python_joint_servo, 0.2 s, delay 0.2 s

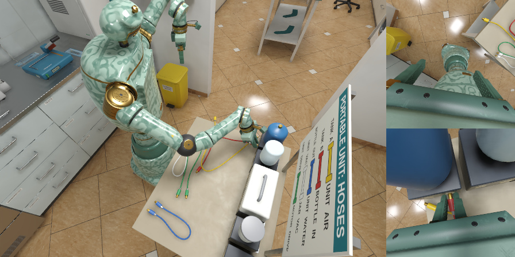R joints 66 25 -61 70 61 -94 -89, 662 -239 58, 45 -20 -87, -41 -91 -1, 15. L joints 145 40 -103 131 161 -100 114, 291 138 336, 0 0 -100, 0 -100 0, 110. Torso joints 345. Base. Camera 379 -740 898, -4 58 -81, 100 1 -4
right.servo_j([1.148, 0.434, -1.057, 1.217, 1.069, -1.645, -1.548])
right.gripper.move(0.015)
left.servo_j([2.526, 0.704, -1.789, 2.283, 2.812, -1.740, 1.997])
left.gripper.move(0.110)
torso.move(0.345)
base.move(0.000, 0.000, 0.000)

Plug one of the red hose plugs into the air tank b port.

right.servo_j([1.150, 0.432, -1.057, 1.212, 1.069, -1.644, -1.550])
right.gripper.move(0.030)
